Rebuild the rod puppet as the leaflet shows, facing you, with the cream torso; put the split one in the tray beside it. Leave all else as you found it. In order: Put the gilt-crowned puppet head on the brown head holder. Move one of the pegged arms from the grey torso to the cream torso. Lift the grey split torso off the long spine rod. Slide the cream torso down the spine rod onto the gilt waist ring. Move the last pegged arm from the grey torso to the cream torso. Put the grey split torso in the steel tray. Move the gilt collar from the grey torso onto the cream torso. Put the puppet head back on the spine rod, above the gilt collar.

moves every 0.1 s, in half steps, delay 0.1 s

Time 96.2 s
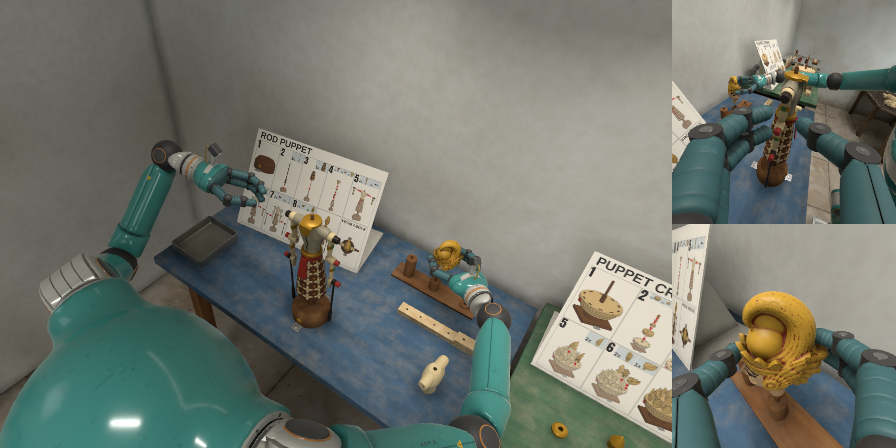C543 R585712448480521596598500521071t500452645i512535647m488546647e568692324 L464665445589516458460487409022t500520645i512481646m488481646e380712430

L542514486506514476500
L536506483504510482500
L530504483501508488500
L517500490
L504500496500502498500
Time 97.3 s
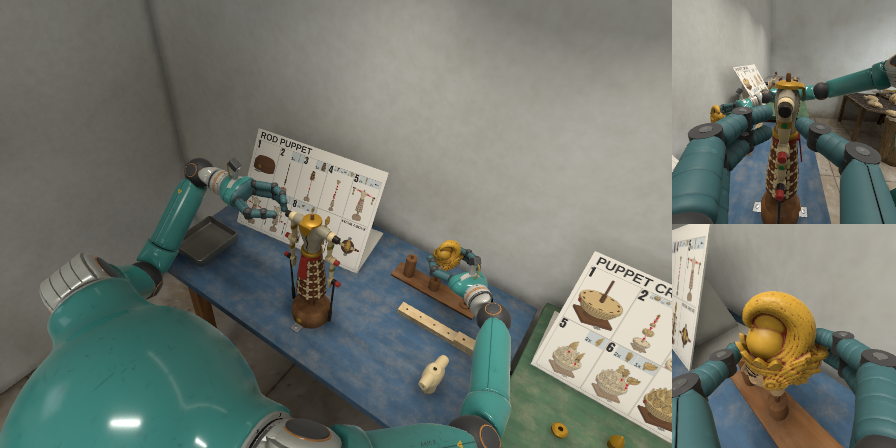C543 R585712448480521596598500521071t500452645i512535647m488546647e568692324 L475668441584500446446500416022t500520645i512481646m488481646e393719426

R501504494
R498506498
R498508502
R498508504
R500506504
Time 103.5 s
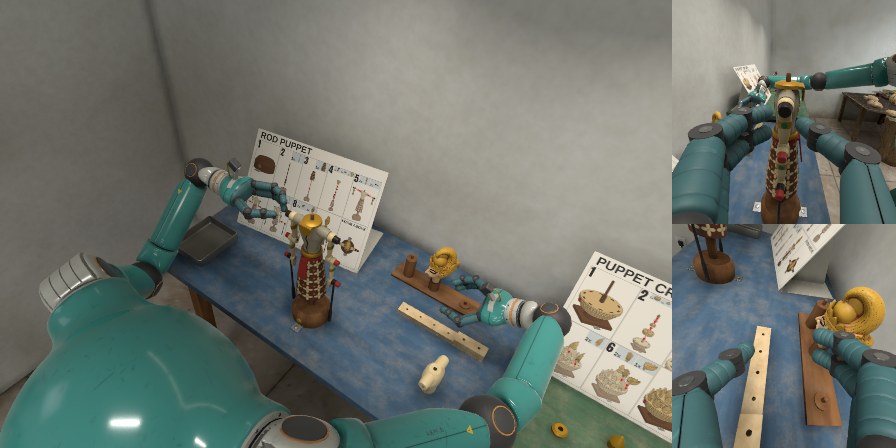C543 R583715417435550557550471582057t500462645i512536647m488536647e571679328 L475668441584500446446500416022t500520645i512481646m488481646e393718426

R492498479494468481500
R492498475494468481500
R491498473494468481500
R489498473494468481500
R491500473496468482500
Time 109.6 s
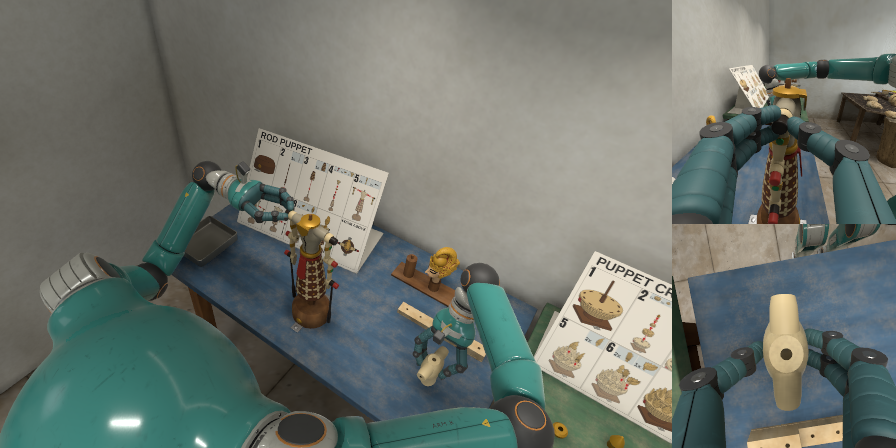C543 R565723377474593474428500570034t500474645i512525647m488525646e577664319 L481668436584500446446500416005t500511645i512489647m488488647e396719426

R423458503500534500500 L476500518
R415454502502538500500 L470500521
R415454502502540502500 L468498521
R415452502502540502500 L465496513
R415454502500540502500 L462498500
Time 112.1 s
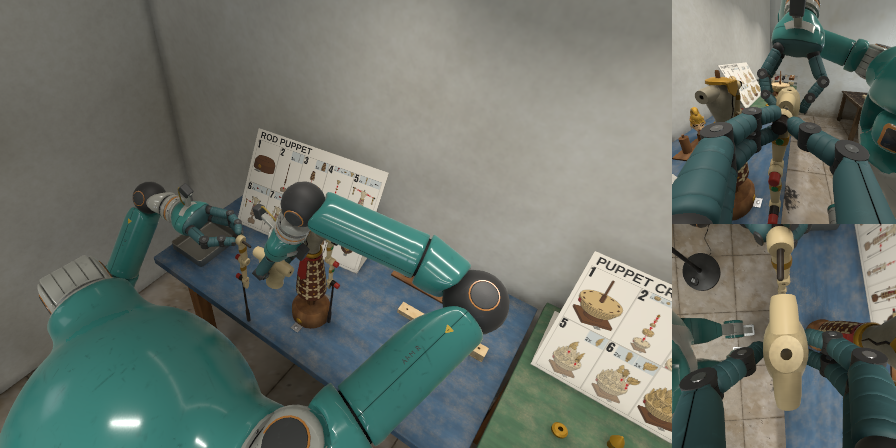C543 R479671400473593525559496580034t500474645i512525647m488525646e559630351 L456667415587502450450500413005t500511645i512489647m488488647e375726410

hold
hold
hold
hold
L500500498
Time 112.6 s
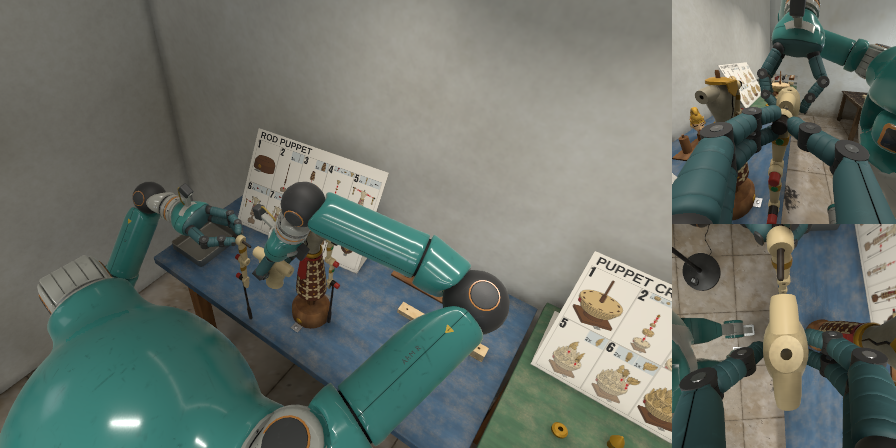C543 R479671400473593525559496581034t500474645i512525647m488525646e559630351 L456667415587502450450500413005t500511645i512489647m488488647e375726410

L502502496500496500500
L507504495500494500500
L507506495500496500500
L507506493500496500500
L509502493
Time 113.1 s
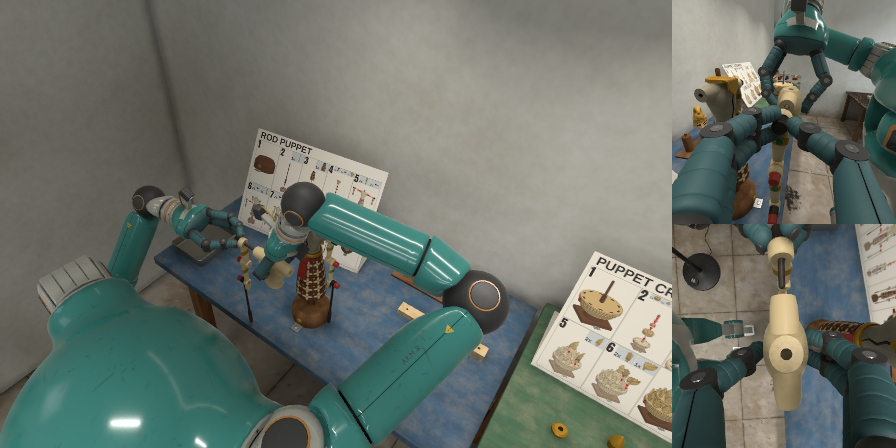C543 R479671400473593525559496581034t500474645i512525647m488525646e559630351 L457669414588502453453500412005t500511645i512489647m488488647e375727408

L509500495
L509500495t500489495i500512494m500514493
L509500493
L509498493
L507498493
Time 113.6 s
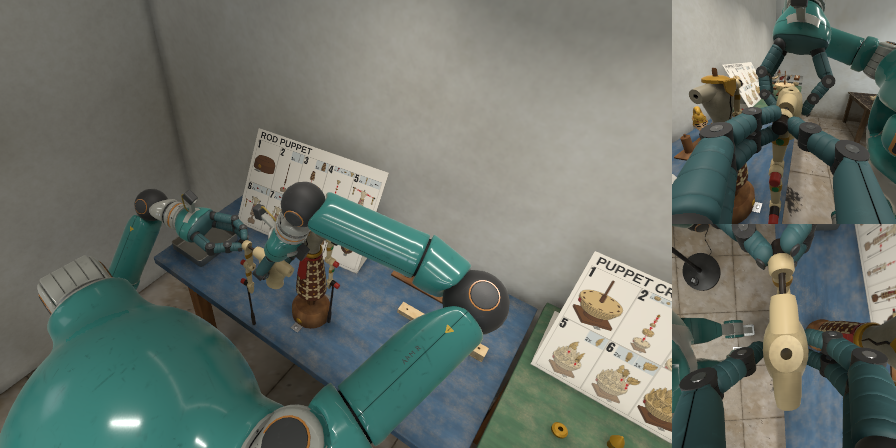C543 R479671400473593525559496581034t500474645i512525647m488525646e559630351 L459669413589502454454500411005t500511645i512489646m488488646e375728407

L507500495
L509500495
L509500493
L509500493
L509500493
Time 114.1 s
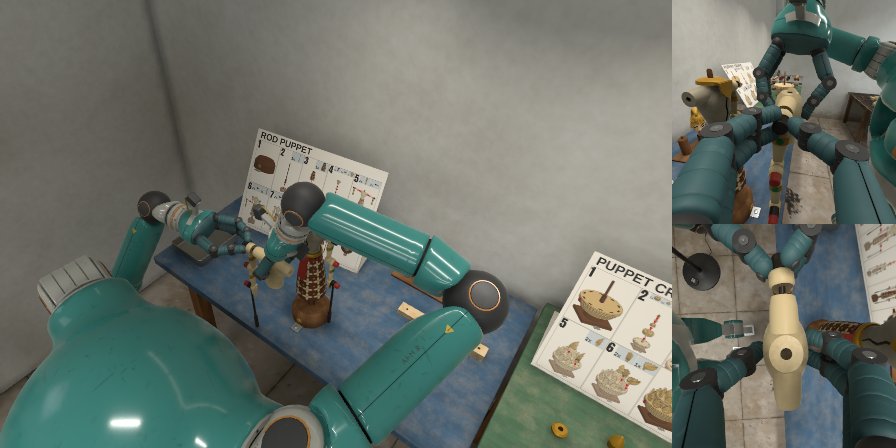C543 R479671400473593525559496581034t500474645i512525646m488525646e559630351 L462669411589502454454500411005t500511645i512489646m488488646e377728407

L509498493
L509500495
L507500495
L504500496
L500500502
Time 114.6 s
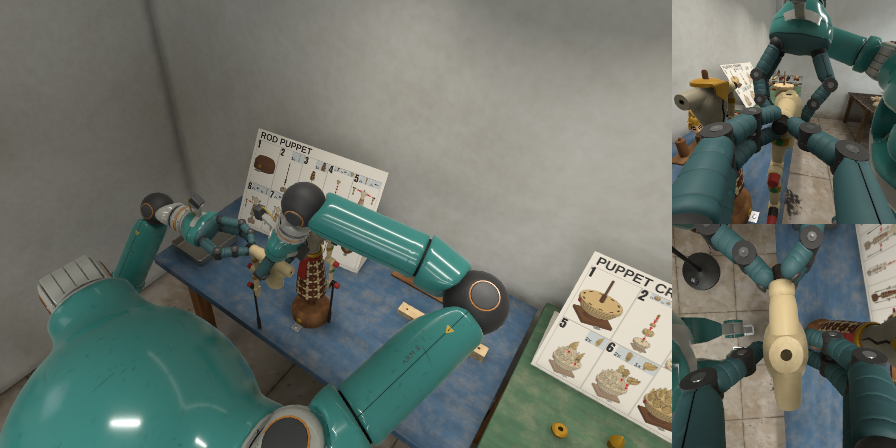C543 R480671400473593525559496581034t500474645i512525646m488525646e559630351 L463668409589502454454500411005t500511645i512489646m488488646e378728407

L498500502
hold
R500500500
hold
hold
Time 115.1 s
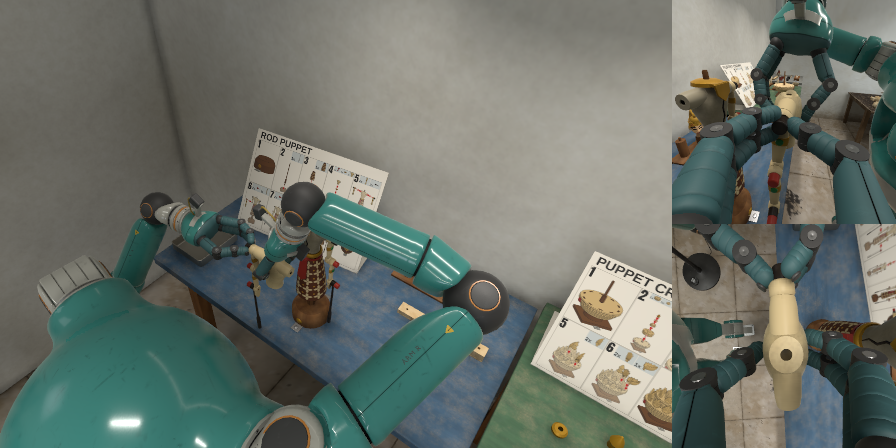C543 R479671400473593525559496581034t500474645i512525646m488525646e559630351 L463668410589502454454500411005t500511645i512489646m488488646e378728408

hold
Lt500494498i500507497m500509497
Lt500499500i500501500m500501500
Lt500501500i500499500m500499500
Lt500502500i500497500m500497500
Lt500504500i500496500m500496500
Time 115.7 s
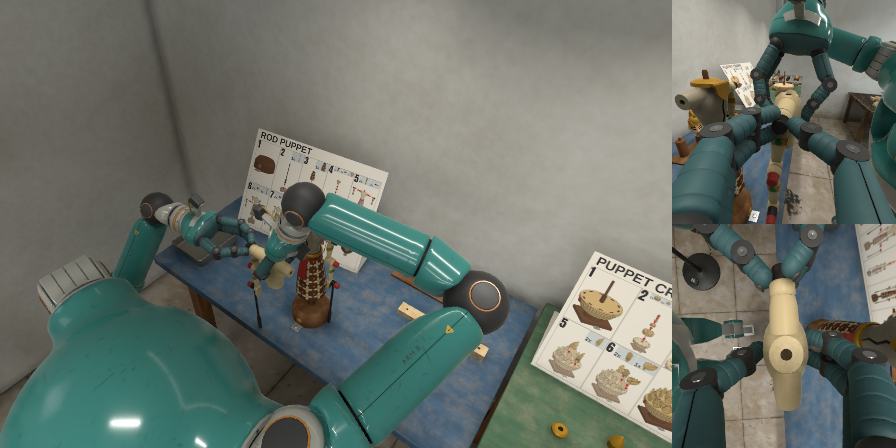C543 R480671400473593525559496581034t500474645i512525646m488525646e559630351 L463668410589502454454500411007t500512645i512488647m488487647e378728408

Lt500507500i500493500m500494500
Lt500509500i500492500m500493500
Lt500506500i500494500m500495500
Li500497500m500498500
hold
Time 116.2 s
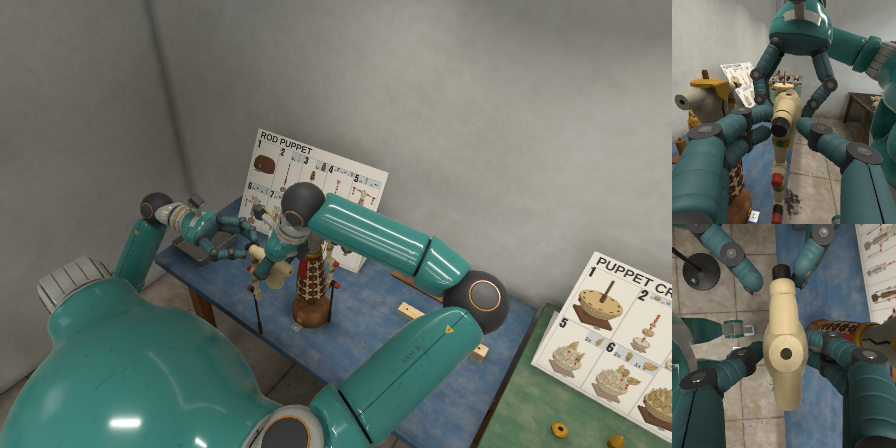C543 R479671400473593525559496581034t500474645i512525646m488525646e559630351 L463668410589502454454500411025t500521645i512480647m488479647e378728408

L496500502t500507500i500493500m500494500
L485500507t500515501i500485500m500485500
L476500516t500515500i500485500m500485500
L473498526502502502500t500510500
L481494534505504509500
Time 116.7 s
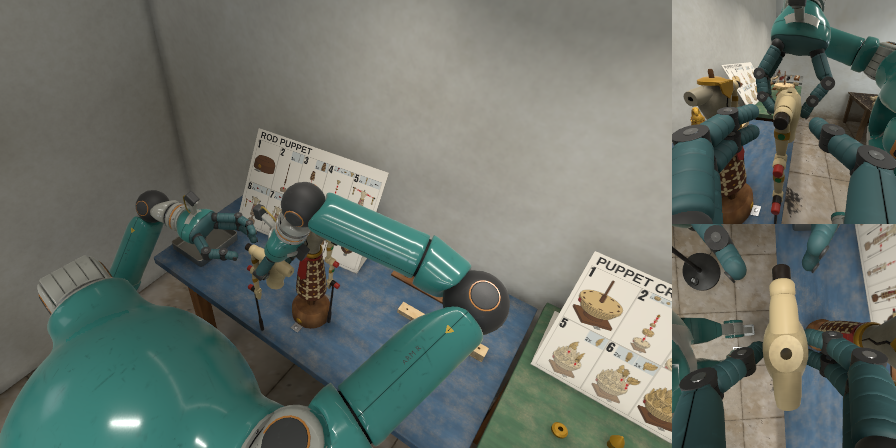C543 R479671400473593525559496581034t500474645i512525646m488525646e559630351 L460668412589502454454500411052t500535646i512466647m488466647e376728407

L504490543512506517500
R500496500 L525488549516508524500
R500486500 L537486552517510528500
R500472500 L539484552517510530500
R500458500 L541484550517510528500
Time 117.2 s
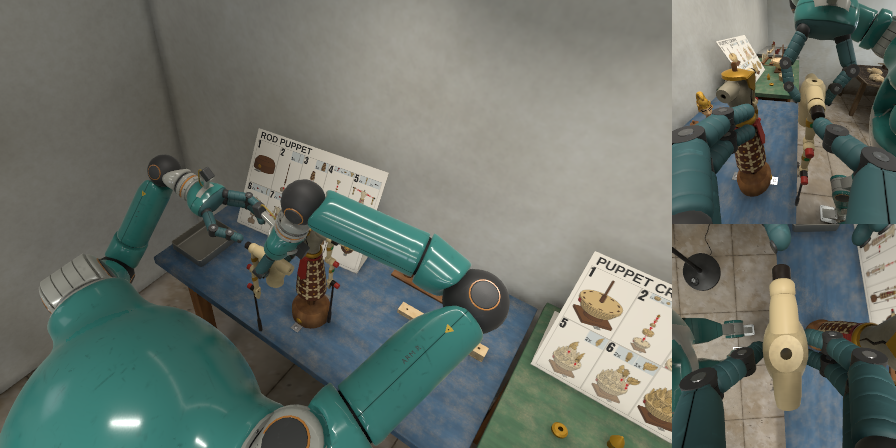C543 R479669400473593525559496581034t500474645i512525646m488525646e559630351 L463666425582525449447501415057t500538645i512463647m488463647e377714426

R502450500 L542486548517510528500
R500448498 L544488542518508526500
R500448498 L549492533514506521500
R500448500 L551498517
R500448500 L548502505502500502500
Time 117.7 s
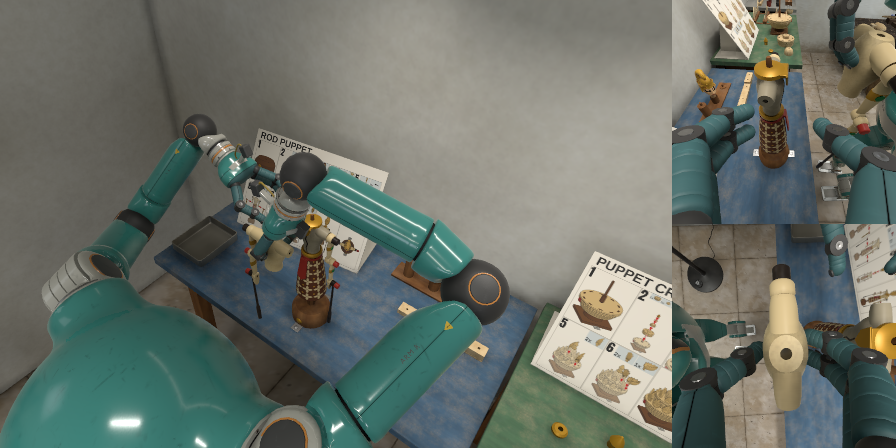C543 R480656400473593525559496581034t500474645i512525646m488525646e557624350 L475663436569549448440500420057t500538645i512463647m488463647e389692445

R498448500 L540504500
R500452500 L528504499
R500462500
R500476500498500500500 L502500498
R500488500
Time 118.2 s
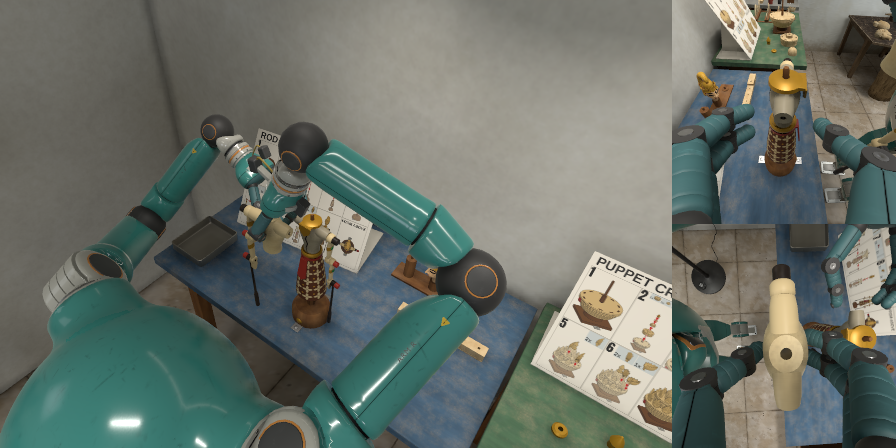C543 R479643400473593525559496581034t500474645i512525646m488525646e554618350 L483664436570550448440500420057t500538645i512463647m488463647e396691447

hold
hold
hold
L511508493502502502500
L522516484502504502500
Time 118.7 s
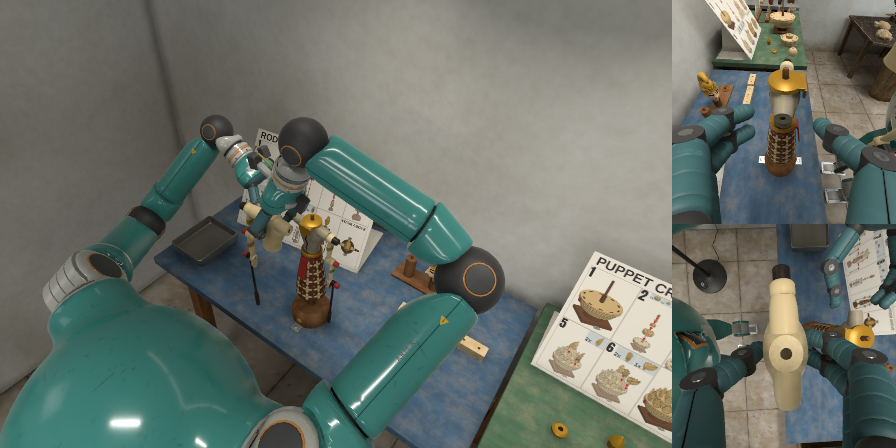C543 R479643400473593524559496581034t500474645i512525646m488525646e553617350 L483664436570550448440500420057t500538645i512463647m488463647e395691447

L532520477500504502500
R500500500 L537524475500504502500
L535526473502504502500
L531524475
L524518480
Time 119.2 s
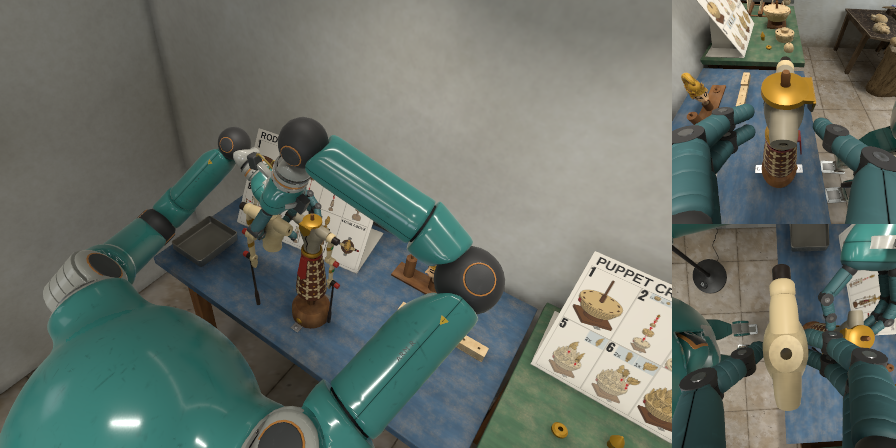C543 R479643400473593524559496581034t500474645i512525646m488525646e553617350 L492670429566552446437499422057t500538645i512463647m488463647e401693446

L515512487
L507506495
L502502498
hold
Lt500496500i500504500m500504500
Lt500495500i500505500m500505500
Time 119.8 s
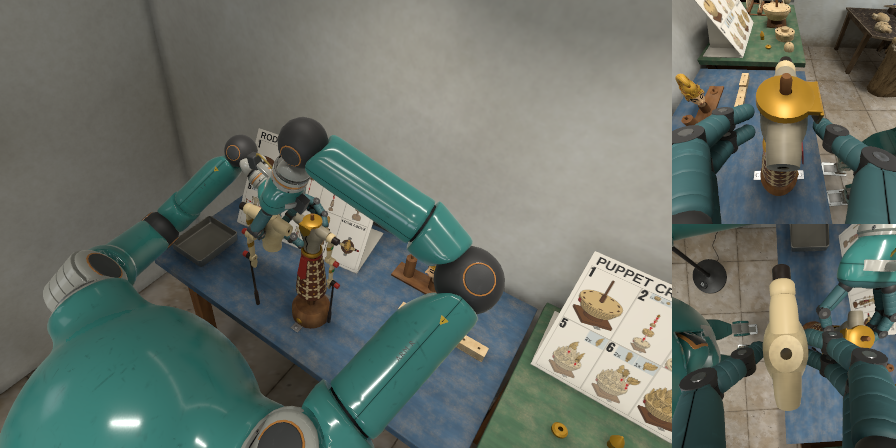C543 R479643400473593524559496581034t500474645i512525646m488525646e553617350 L495673427566552446437499422057t500538645i512463647m488463647e403694445

Lt500495500i500505500m500505500
Lt500495500i500505500m500505500
Lt500495500i500505500m500505500
Lt500495500i500505500m500506500
Lt500495500i500505500m500506500
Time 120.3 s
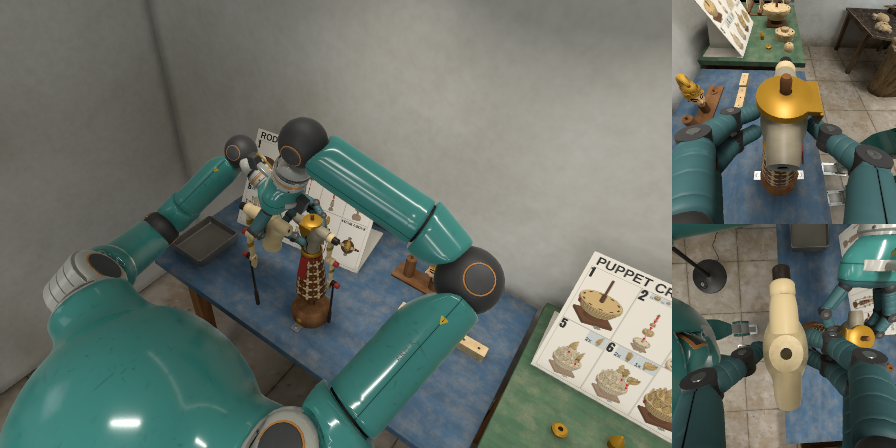C543 R479643400473593524559496581034t500474645i512525646m488525646e553617350 L495673427566552446437499422042t500530646i512471647m488471647e403694445

Lt500495500i500505500m500506500
Lt500499500i500501500m500506500
Lt500496499i500503499m500503499
Lt500490497i500507498m500507498
Lt500484495i500511497m500510496
L500498500t500484495i500511497m500511496
L500480500t500484495i500512497m500512496
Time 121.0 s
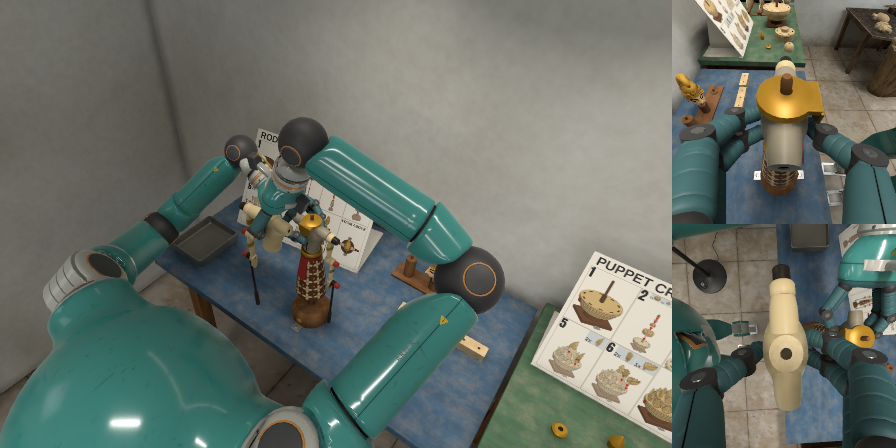C543 R479643400473593524559496581034t500474645i512525646m488525646e553617350 L495673427566552446437499422034t500526645i512474646m488476647e403694445

L500466500
L500474500
L500490500m500512497
hold
hold
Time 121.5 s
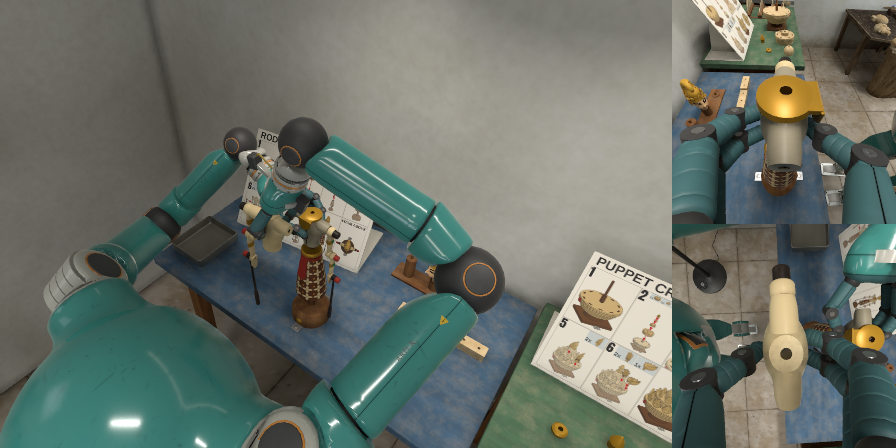C543 R479643400473593524559496581034t500474645i512525646m488525646e553617350 L495668427566552446437499422034t500526645i512474646m488476646e405691447

L500488500
L500474500
L500460500
L500450500
L500444500e523468510
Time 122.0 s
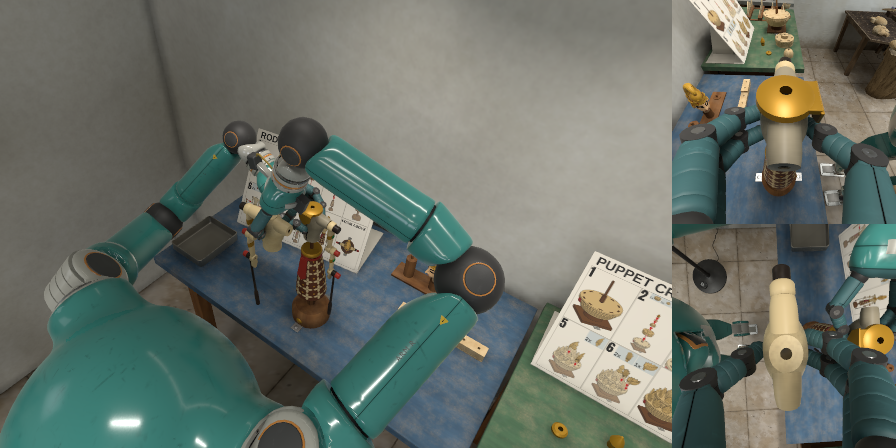C543 R479643400473593524559496581034t500474645i512525646m488525646e553617350 L495663427566552446437499422034t500526645i512474646m488476646e406688448

L500442500
L500444500
L500446502
L507454511
L516464522
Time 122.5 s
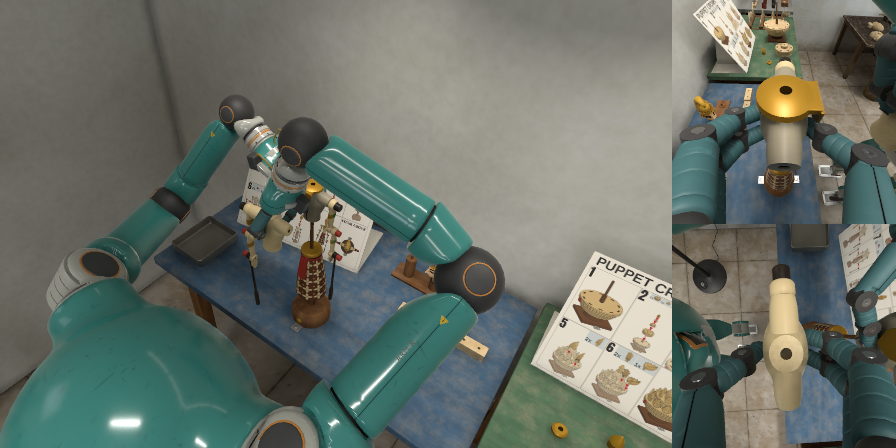C543 R479643400473593524559496581034t500474645i512525646m488525646e553617350 L495647427566552446438499422034t500526645i512474646m488476646e412677451

L529480537
L539494552
L543502558
R502500502 L537502558
R507500511 L521502554
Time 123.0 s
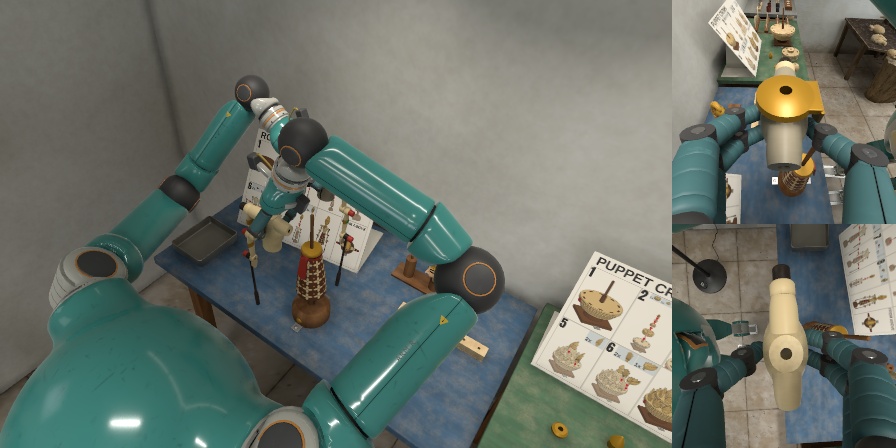C543 R479643400473593524559496581034t500474645i512525646m488525646e553617350 L503643438566552446437499422034t500526645i512474646m488476646e419670452

R514500519 L505500553500498500500
R523500532 L485500551500496498500
R530500541 L465500547
R534502545e502506502 L451500546500496498500
R534500547502500500500 L444500543
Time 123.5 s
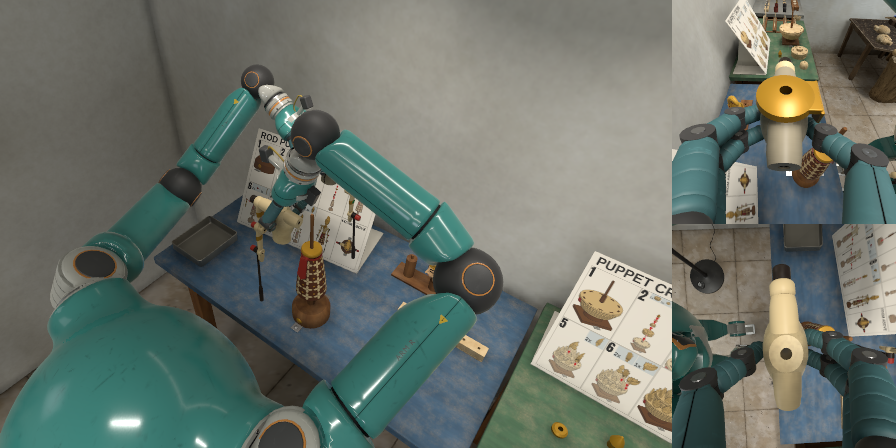C543 R484643407473593524559497581034t500474645i512525646m488525646e554619351 L502643452567551446438500421034t500526645i512474646m488476646e419666452

R534500547 L440500540500498500500
R534502545 L442500541500498498500e451490507
R534500545500502502500 L453500534e457490506
R532500543 L465500525500498500500
R527500535 L483498512
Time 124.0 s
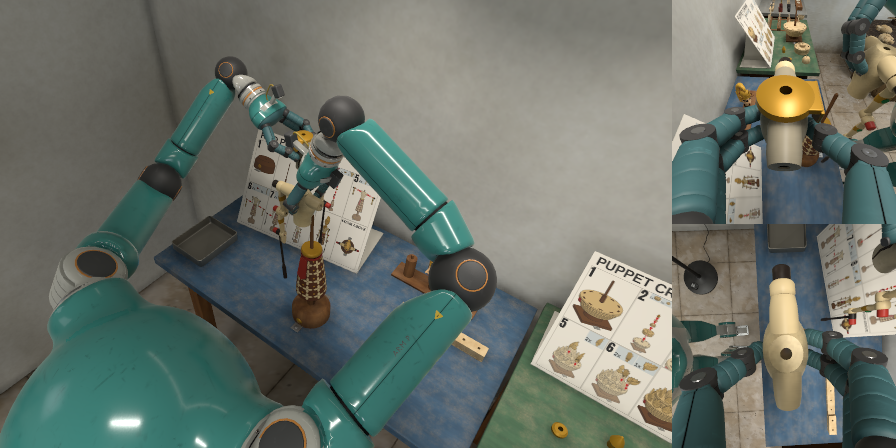C543 R494643420472593524559497581034t500474645i512525646m488525646e553621354 L487643463570550448440500420034t500526645i512474646m488476646e408664454

R520500526
R509500513
R502500504
hold
hold
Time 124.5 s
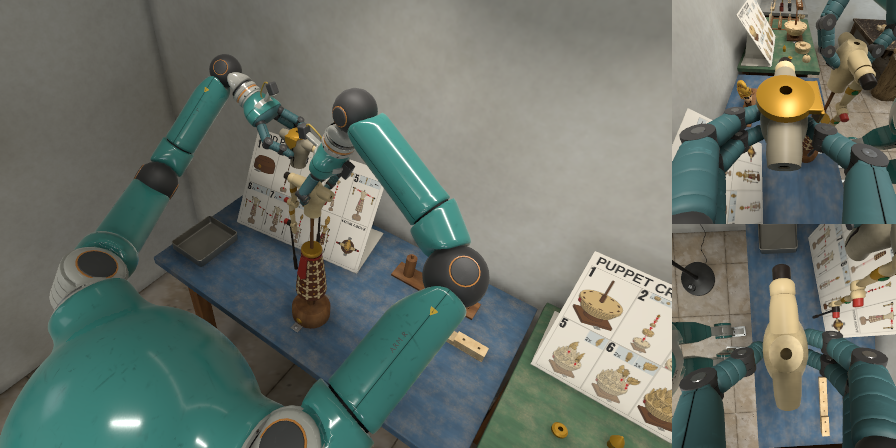C543 R498643425472593524559497580034t500474645i512525646m488525646e551623356 L484643465570550448440500420034t500526645i512474646m488476646e406664454

hold
hold
hold
hold
hold
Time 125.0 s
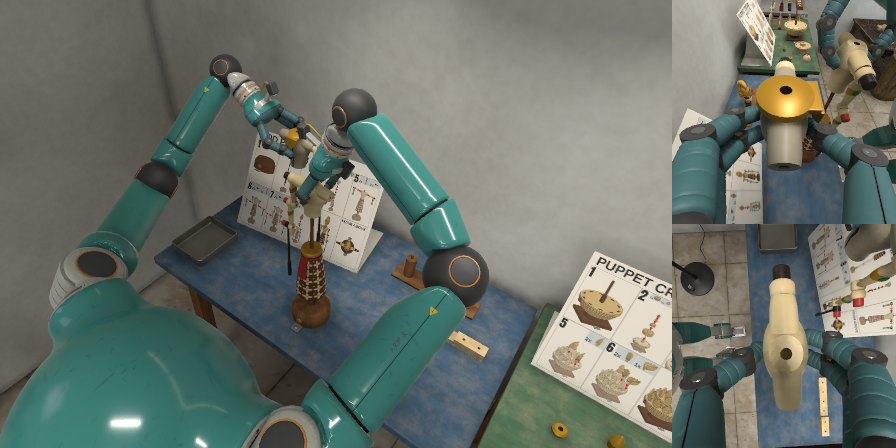C543 R498643426472593525559497580034t500474645i512525646m488525646e551622356 L485643465570550449440500420034t500526645i512474646m488476646e406664454

hold
hold
hold
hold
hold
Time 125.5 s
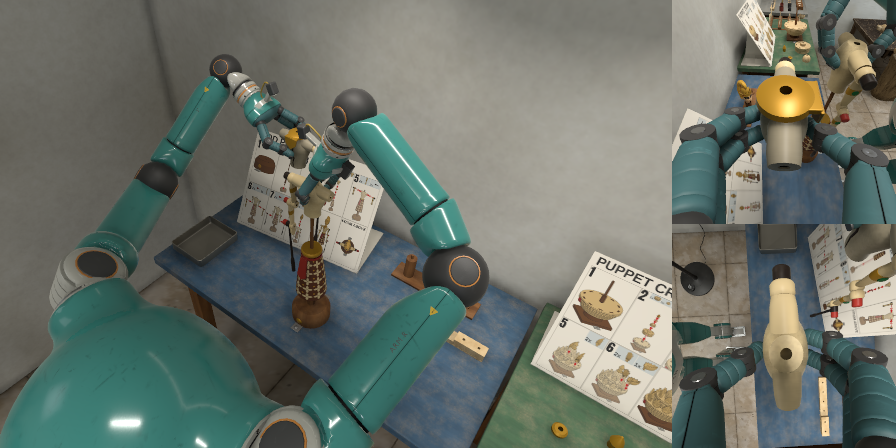C543 R498643425472593525559497580034t500474645i512525646m488525646e551622356 L485643465570550448440500420034t500526645i512474646m488476646e406664454

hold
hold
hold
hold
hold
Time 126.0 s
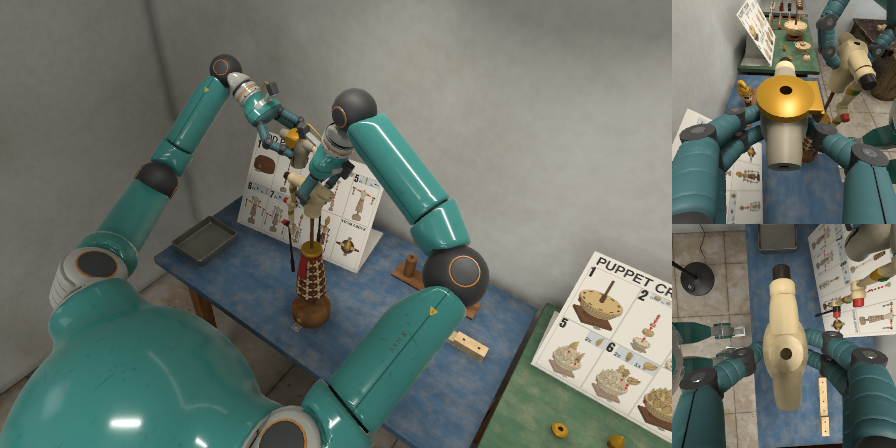C543 R498643425472593525559497580034t500474645i512525646m488525646e551622356 L485643465570550448440500420034t500526645i512474646m488476646e406664454

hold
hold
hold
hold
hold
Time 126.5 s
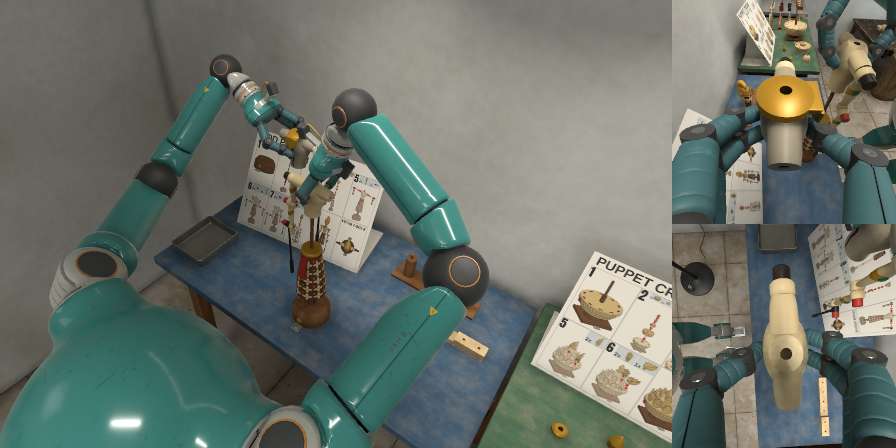C543 R498643425472593525559497580034t500474645i512525646m488525646e551622356 L485643465570550448440500420034t500526645i512474646m488476646e406664454

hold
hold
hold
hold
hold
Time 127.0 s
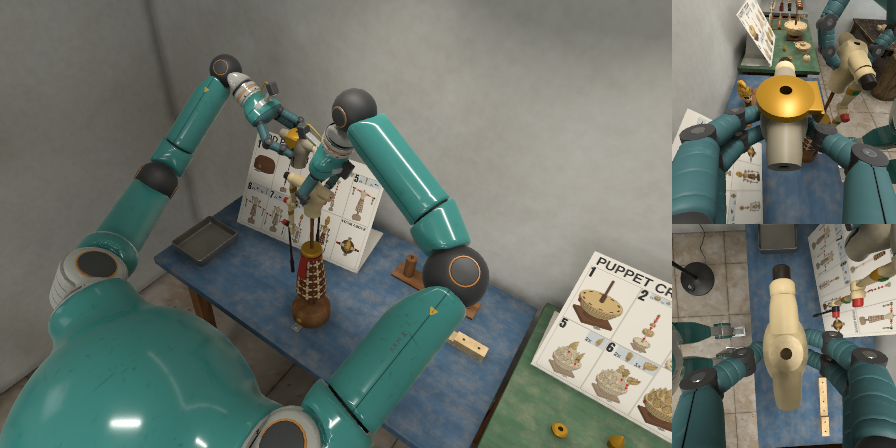C543 R498643425472593525559497580034t500474645i512525646m488525646e551622356 L485643465570550449440500420034t500526645i512474646m488476646e406664454

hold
R500502500502500500500
R500508500
R500510500
R498510500 L500500500
R498510500
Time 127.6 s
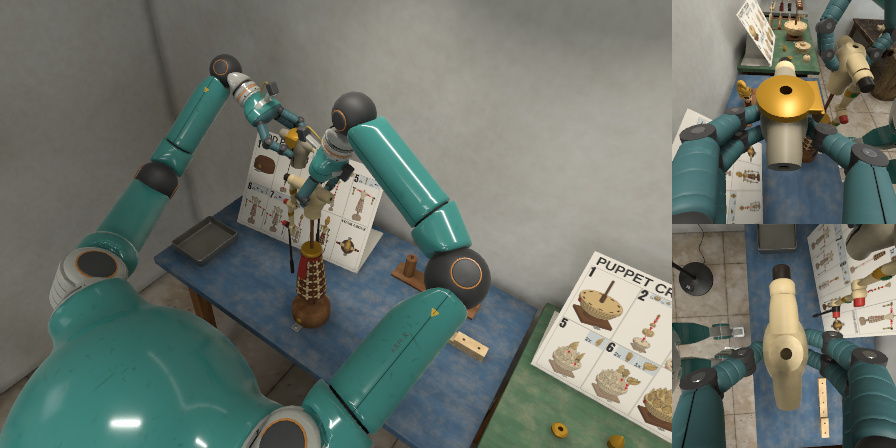C543 R498645426472593525559496580034t500474645i512525646m488525646e552623356 L485643465570550449440500420034t500526645i512474646m488476646e406664454

R500512500
hold
R500502498
hold
R500500500
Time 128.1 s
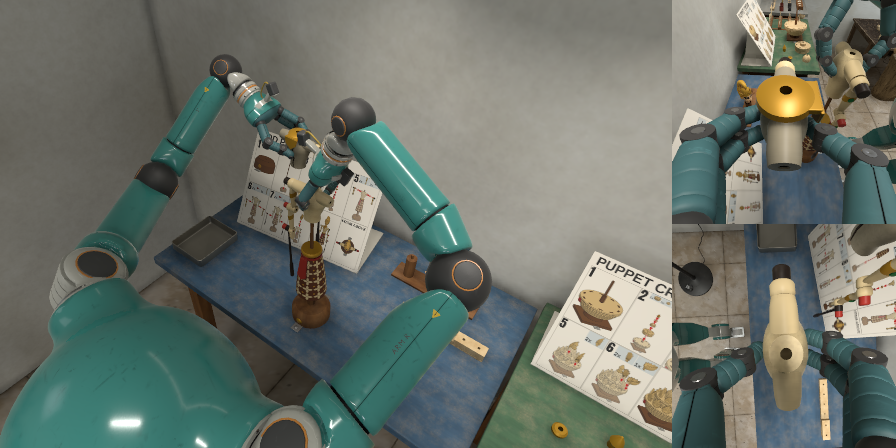C543 R498647425472593525559496580034t500474645i512525646m488525646e553625356 L485643465570550449440500420034t500526645i512474646m488476646e406664454

hold
hold
R500514500
R500532500
R500550500
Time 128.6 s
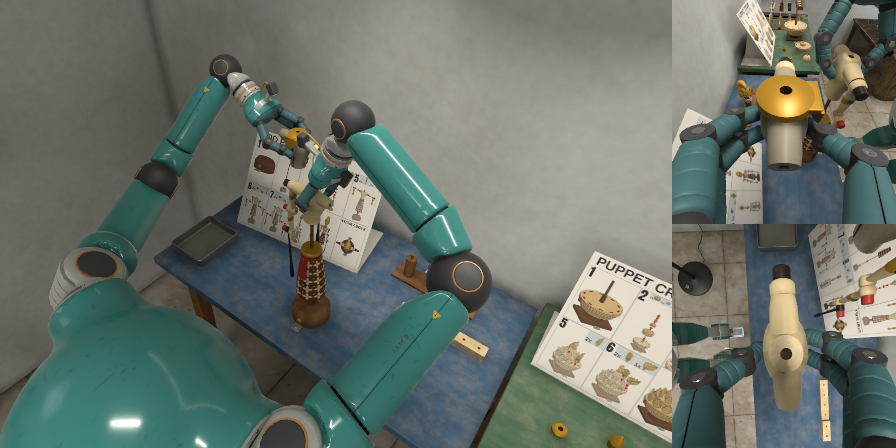C543 R498649425472593525559496580034t500474645i512525646m488525646e553625356 L484643465570550449440500420034t500526645i512474646m488476646e406664454

R500562500e519524494
R500568498
R500564498
R500552500
R500534500
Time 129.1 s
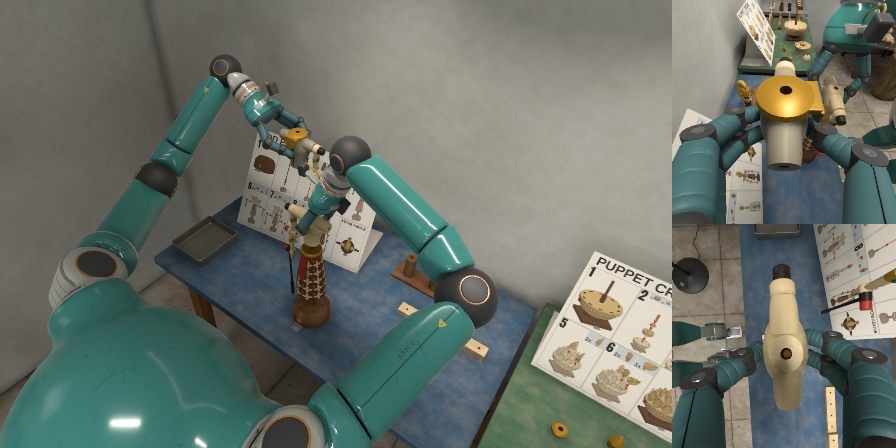C543 R498666425472593525559496580034t500474645i512525646m488525646e557633355 L485643465570550449440500420034t500526645i512474646m488476646e406664454

R500520500
R500512500
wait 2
R500502500t500511497i500490497m500491497
Rt500504499i500497499m500497499
Rt500499500i500501500m500501500
Rt500498500i500502500m500502500
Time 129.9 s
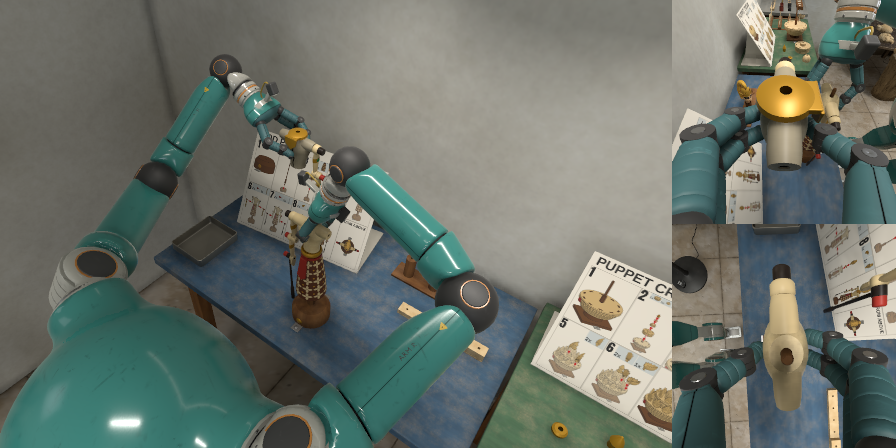C543 R498670426472593525559496580035t500474645i512526646m488525646e558636354 L485643465570550449440500420034t500526645i512474646m488476646e406664454

Rt500497500i500503500m500503500
Rt500496500i500504500m500504500
Rt500490500i500509500m500509500
Rm500508500
Rm500506500
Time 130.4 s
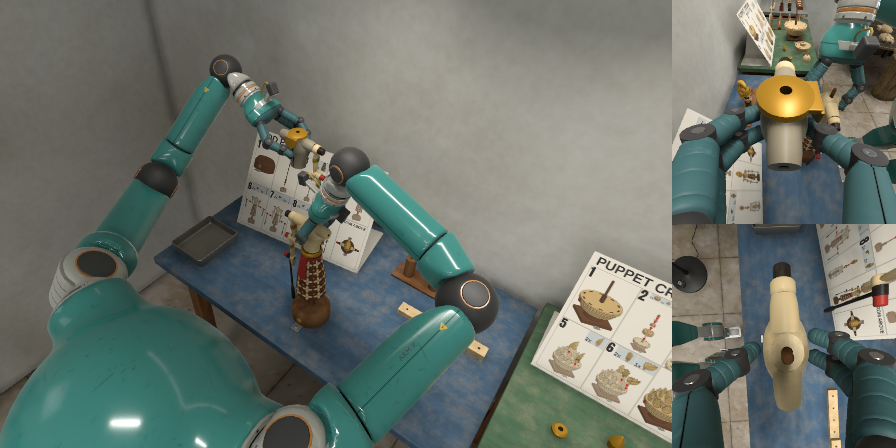C543 R498670426472593525559496580050t500466645i512533647m488532646e558636354 L485643465570550448440500420034t500526645i512474646m488476646e406664454

hold
R500496498
R505482494
R511464491
R517448488
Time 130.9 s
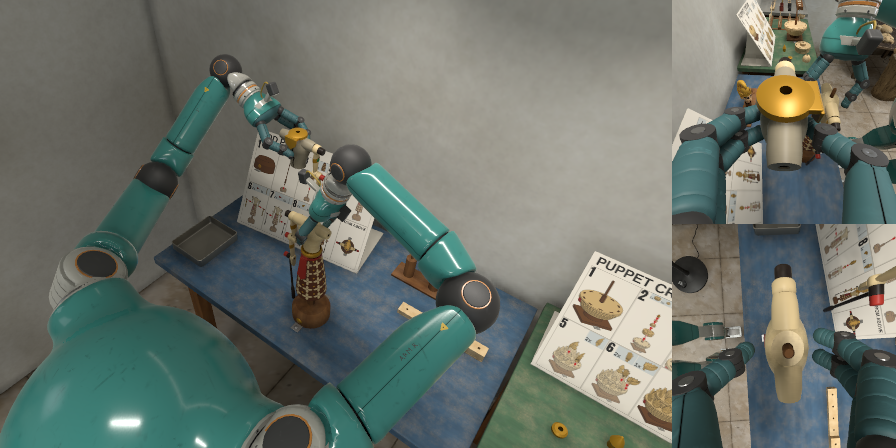C543 R498668425472593525559496580057t500462645i512536647m488536646e558635354 L485643465570550448440500420034t500526645i512474646m488476646e406664454

R521440486502500500500t500504500i500496500m500496500
R523444492507500509500t500512500i500488500m500488500
R524454500512500517500t500512500i500488500
R527462511518500526500t500512500i500488500m500488500
R528464521521500530500t500502500i500498500m500498500
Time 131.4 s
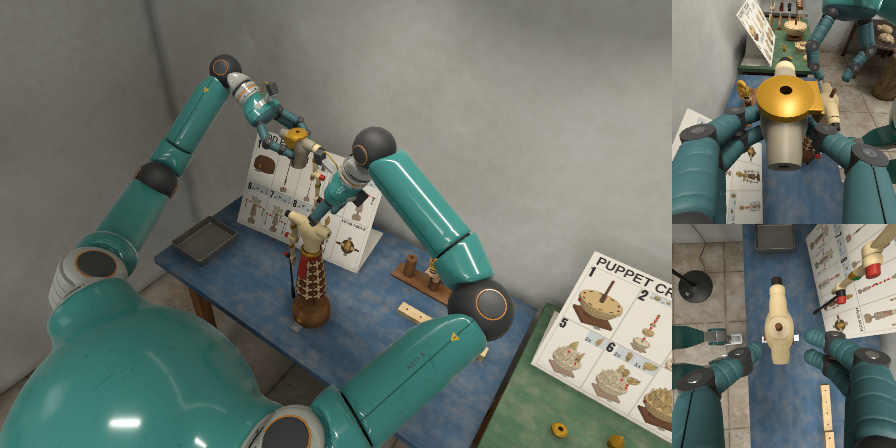C543 R504653423464588532560496580036t500473645i512526647m488526646e561632349 L484643465570550449440500420034t500526645i512474646m488476646e406664454

R528472525521500530500t500507498i500494499m500495499e527532468
R524476524523502530500t500501500i500499500m500499500
R524478522523502530500t500506499i500495499m500495499
R524480522523500532500t500501501i500498500m500498501
R526478527523500532500t500503500i500497500m500498500
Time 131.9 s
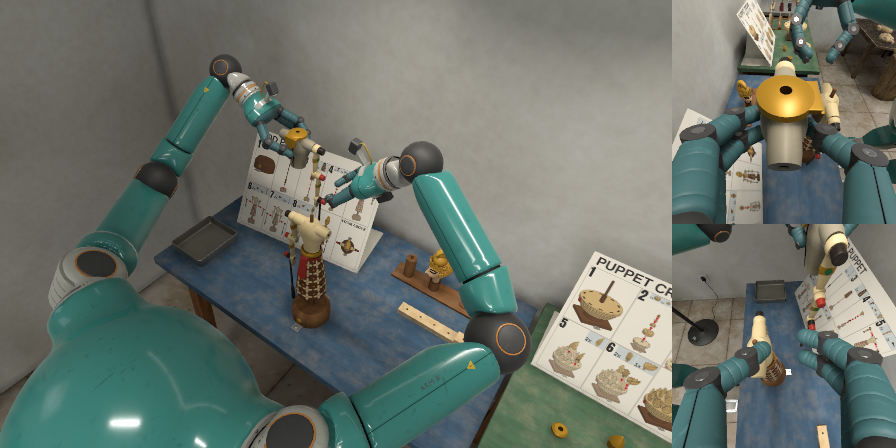C543 R511646430442566548561497579024t500479645i512520646m488520646e568641341 L485643465570550449440500420034t500526645i512474646m488476646e406664454

R525478529523502530500t500508497i500493498m500494498
R521478530523502530500t500499500i500500501m500499500
R517480532523500530500t500497501i500502501m500501501
R507484531523500532500
R497490530523500532500
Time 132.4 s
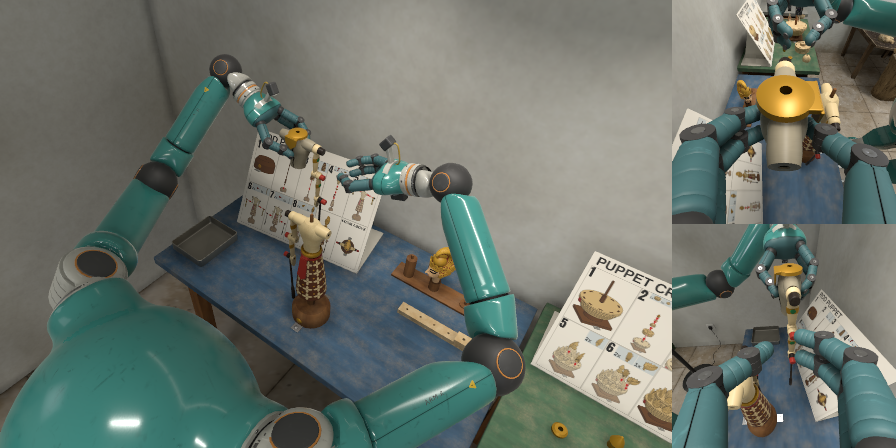C543 R516639438427534559563498578021t500480645i512518647m488519646e570655340 L485643465570550449440500420034t500526645i512474646m488476646e406664454

R485496531523502530500e489558511
R473498530521502530500
R469500525518500524500
R474502522512500517500
R485502513507500511500
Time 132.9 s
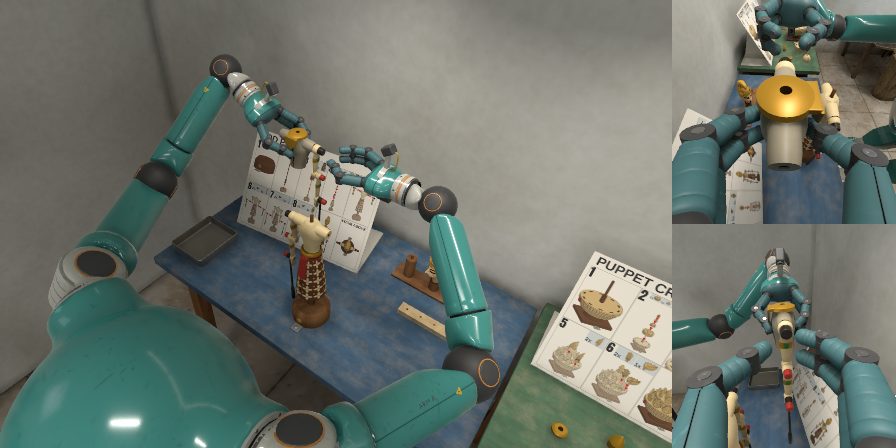C543 R510637446423504563563500577023t500480645i512519647m488519647e566670344 L485643465570550449440500420034t500526645i512474646m488476646e406664454

hold
hold
hold
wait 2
R495500506500500498500
R489502509
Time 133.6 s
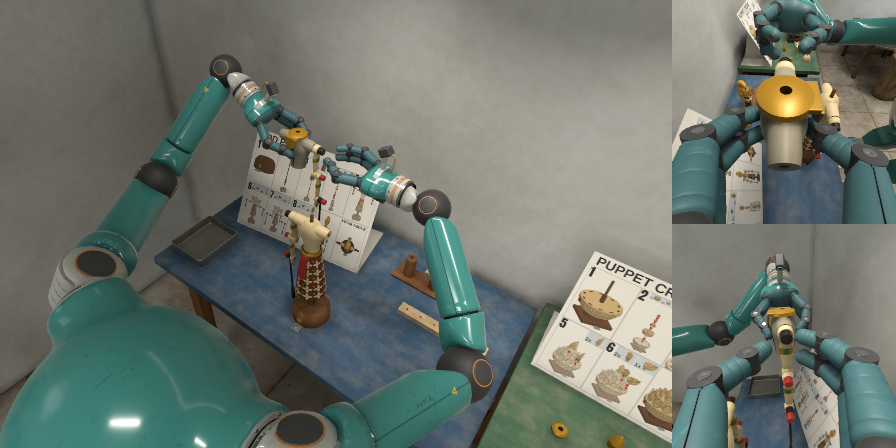C543 R509638447423500563563500577023t500480645i512519647m488519647e565673346 L485643465570550448440500420034t500526645i512474646m488476646e406664454

R483504514500498498500
R480504516500498498500
R478502518
R480502516
R485500513 Lt500484495i500513497m500511498
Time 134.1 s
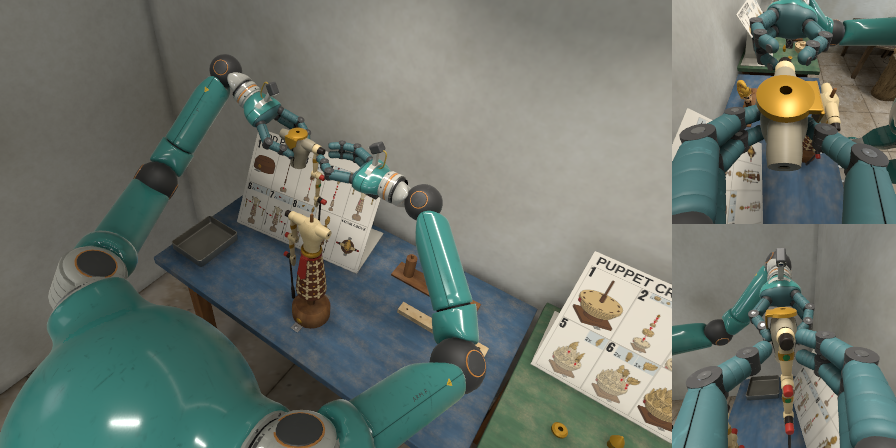C543 R505638451422501563563499578023t500480645i512519647m488519647e562673350 L485643465570550448440500420034t500526645i512474646m488476646e406664454

R489500509
hold
hold
Rt500503500i500496500m500496500
Rt500504500i500495500m500495500
